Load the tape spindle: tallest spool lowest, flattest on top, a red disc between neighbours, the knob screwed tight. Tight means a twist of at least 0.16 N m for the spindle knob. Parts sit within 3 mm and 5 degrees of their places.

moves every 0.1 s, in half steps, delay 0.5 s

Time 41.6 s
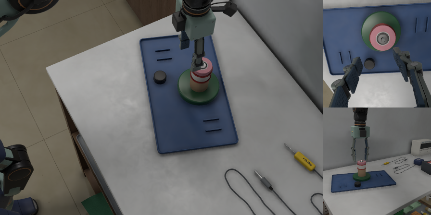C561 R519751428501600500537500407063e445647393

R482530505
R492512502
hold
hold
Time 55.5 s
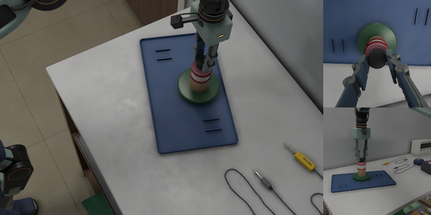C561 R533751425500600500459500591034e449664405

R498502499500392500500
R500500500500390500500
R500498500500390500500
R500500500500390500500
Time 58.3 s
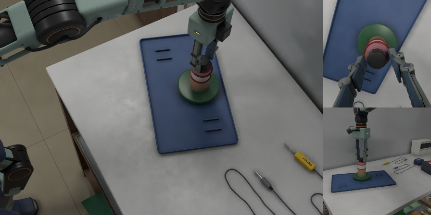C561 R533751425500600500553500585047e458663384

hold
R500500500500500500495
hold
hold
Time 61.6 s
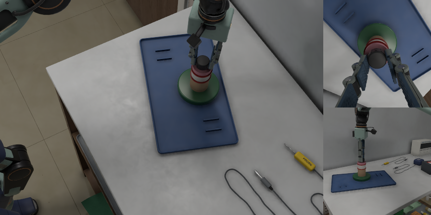C561 R533752425500600500411500545034e450662403

R500498500500508500512
R500498500500476500500
R500500500500448500500
R500502500500422500500
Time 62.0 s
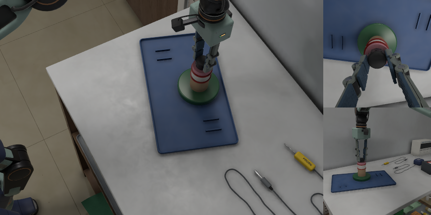C561 R533752425500600500455500589034e450664405

R499502497500406500500
R500500500500396500500
R500500500500394500500
R500500500500394500500
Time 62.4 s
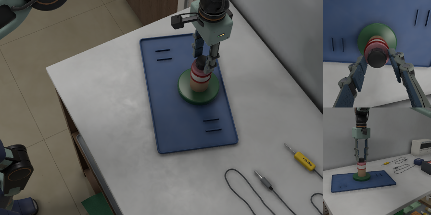C561 R533751425500600500442500582047e450663404

R500500500500396500500
R500500500500396500500
R500500500500396500500
R500500500500394500500
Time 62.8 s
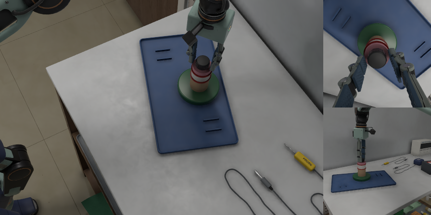C561 R533751425500600500402500520047e451662401

R500500500500396500500
R500500500500396500500
R500500500500398500500
R500500500500396500500
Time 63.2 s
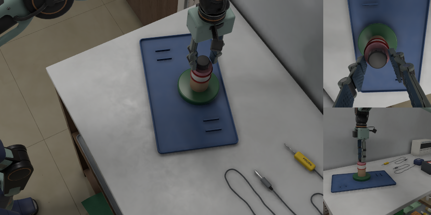C561 R533751425500600500417500444047e452661398

R501500498498396499500
R500500500498396499500
R500500500499398502500
R500500500499396502500
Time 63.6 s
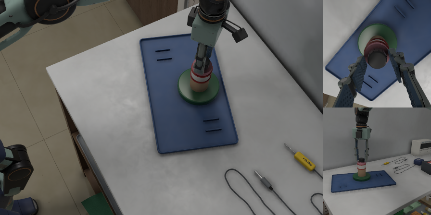C561 R533751425500600500481500402047e453660395

R500500500500396500500
R497500501500396500500
R500500500500398500500
R500502500500394500500
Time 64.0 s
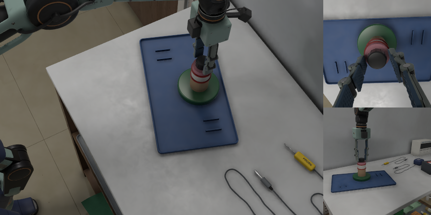C561 R533751425500600500565500424047e455661391

R500502500500394500500
R500500500500396500500
R500500500500400500500
R500500500500412500500
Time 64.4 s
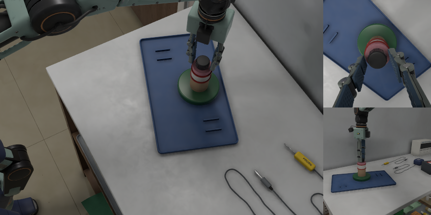C561 R533751425500600500600500492047e456661388

R500500500500436500484
R500500500500464500500
hold
hold
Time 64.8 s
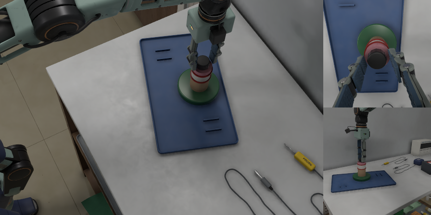C561 R533751425500600500582500558047e457662385

R500500500500546500500
R500500500500590500495
R500500500500606500500
R500500500500606500500
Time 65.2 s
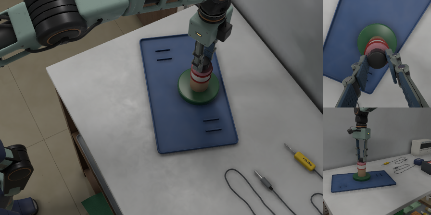C561 R533751425500600500560500580035e458662384

R500500500500608500500
R500500500500606500500
R500500500500608500500
R500500500500608500500
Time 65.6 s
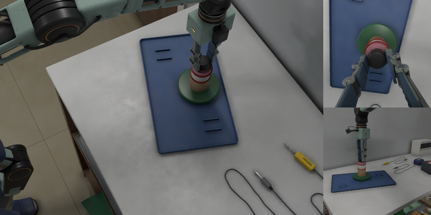C561 R533751425500600500592500539035e457661386

R500500500500608500500
R500500500500606500500
R500500500500606500500
R500500500500608500500
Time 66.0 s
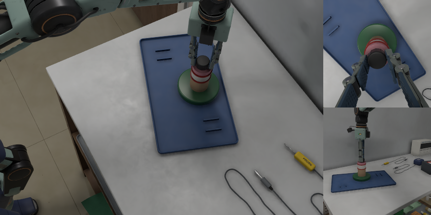C561 R533752425500600500587500450035e455661389

R500500500500608500500
R500498500500608500500
R500498500500606500500
R500498500500606500500
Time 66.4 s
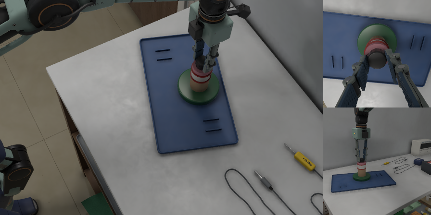C561 R533752425500600500533500406035e454661393

R500498500500608500500
R500498500501608498500
R500498500501606498500
R502498501500604500500
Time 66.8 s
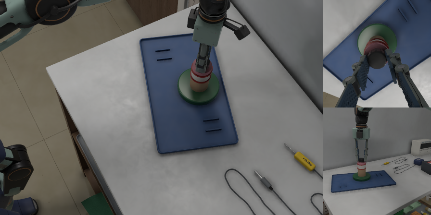C561 R533752425500600500455500411035e453661396

R502498501500598500500
R500498500501584498500
R500498500501574498500
R502498501500566500500
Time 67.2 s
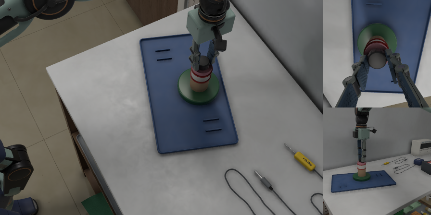C561 R533752425499600500404499471035e451661399

R502498501500556500500
R502498501500548500500
R502498501500542500500
R500498500498536499504
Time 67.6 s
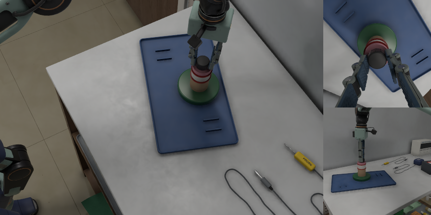C561 R533752425500600501407499537035e450662402

R498498499498528499500
R498498499500522500500
R498498499500514500500
hold
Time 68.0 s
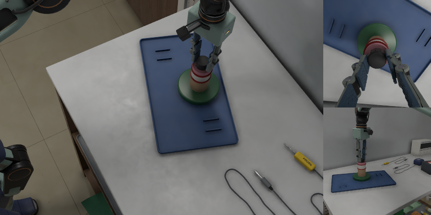C561 R533752425499600500426499568035e450663403

hold
hold
hold
hold
